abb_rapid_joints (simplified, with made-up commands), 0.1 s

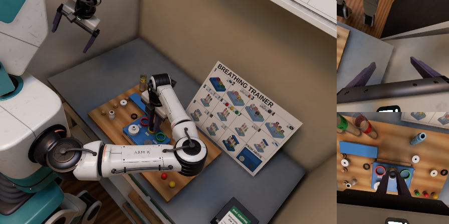R joints 98 56 -102 110 -87 84 65, 435 -260 89, 0 0 -100, -21 -98 0, 25. L joints 139 8 -137 82 -48 95 -116, 454 194 271, -12 44 -89, -30 84 45, 128. Torso joints 332. Base. Camera -121 -554 993, 57 25 -78, 55 -82 14
T_ROB_R: MoveAbsJ [98.1,55.9,-101.7,109.5,-87.3,83.6,65.1], v10, fine, tool0;
T_ROB_R: g_MoveTo 25.4;
T_ROB_L: MoveAbsJ [138.6,8.1,-137.0,82.2,-47.6,95.3,-116.3], v10, fine, tool0;
T_ROB_L: g_MoveTo 128.0;
Set_torso [332.1];
Set_base [0.0,0.0,0.0];

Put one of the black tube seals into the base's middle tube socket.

T_ROB_R: MoveAbsJ [97.3,55.6,-102.0,109.1,-88.0,82.8,64.9], v50, fine, tool0;
T_ROB_R: g_MoveTo 24.9;
